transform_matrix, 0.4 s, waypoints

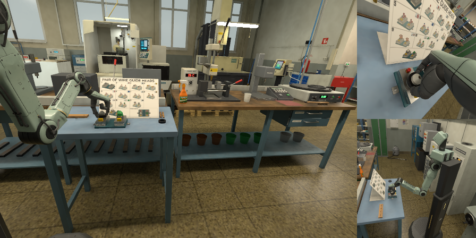R 429 367 934, 0 0 -100, 97 23 0, 26, tips 14 25 148, 21 87 150, 8 53 78, -13 50 70. Base. Camera 221 -726 1320, 56 74 -37, 81 -58 5
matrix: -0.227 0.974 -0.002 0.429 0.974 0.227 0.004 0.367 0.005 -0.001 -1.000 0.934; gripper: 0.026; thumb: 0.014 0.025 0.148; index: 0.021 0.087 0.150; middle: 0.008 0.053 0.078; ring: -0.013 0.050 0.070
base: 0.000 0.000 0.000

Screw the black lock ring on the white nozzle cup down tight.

matrix: 0.359 0.933 0.004 0.429 0.933 -0.359 0.001 0.365 0.003 0.004 -1.000 0.935; gripper: 0.010; thumb: 0.026 0.055 0.141; index: 0.024 0.057 0.141; middle: 0.008 0.054 0.076; ring: -0.013 0.052 0.068
base: 0.000 0.000 -0.001
